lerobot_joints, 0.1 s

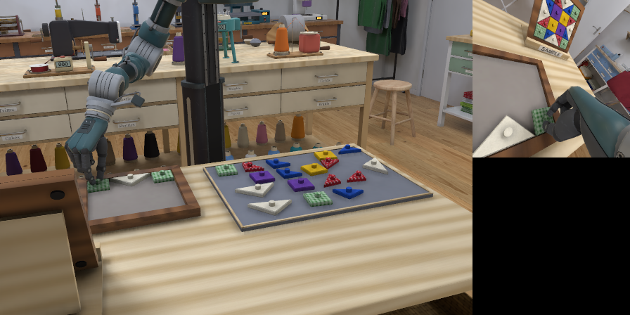R joints -30 11 57 97 17 -53 25, 142 -608 38, 3 -1 -100, 30 -95 2, 4, tips 16 33 124, 16 58 125, 6 45 63, -10 42 56, -22 41 51. Torso joints 826. Base. Camera 1032 -1111 458, -62 70 -36, 75 66 -2
{"j1.pos": -29.8, "j2.pos": 11.2, "j3.pos": 57.5, "j4.pos": 97.3, "j5.pos": 17.2, "j6.pos": -53.0, "j7.pos": 24.8, "grip.pos": 4, "thumb_x.pos": 15.9, "thumb_y.pos": 32.9, "thumb_z.pos": 124.3, "index_x.pos": 16.4, "index_y.pos": 58.4, "index_z.pos": 125.3, "middle_x.pos": 6.1, "middle_y.pos": 45.3, "middle_z.pos": 63.1, "ring_x.pos": -9.9, "ring_y.pos": 42.2, "ring_z.pos": 56.3, "little_x.pos": -21.9, "little_y.pos": 41.5, "little_z.pos": 51.1, "t1.pos": 826.2, "forward.pos": 0.0, "left.pos": 0.0, "turn_left.pos": 0.0}

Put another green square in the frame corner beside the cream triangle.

{"j1.pos": -29.9, "j2.pos": 11.2, "j3.pos": 57.6, "j4.pos": 97.5, "j5.pos": 17.2, "j6.pos": -53.2, "j7.pos": 24.9, "grip.pos": 7, "thumb_x.pos": 15.8, "thumb_y.pos": 31.3, "thumb_z.pos": 124.3, "index_x.pos": 16.3, "index_y.pos": 60.3, "index_z.pos": 124.7, "middle_x.pos": 6.0, "middle_y.pos": 45.3, "middle_z.pos": 63.1, "ring_x.pos": -10.0, "ring_y.pos": 42.0, "ring_z.pos": 56.3, "little_x.pos": -21.1, "little_y.pos": 40.6, "little_z.pos": 51.9, "t1.pos": 826.2, "forward.pos": -0.1, "left.pos": 0.1, "turn_left.pos": 0.0}
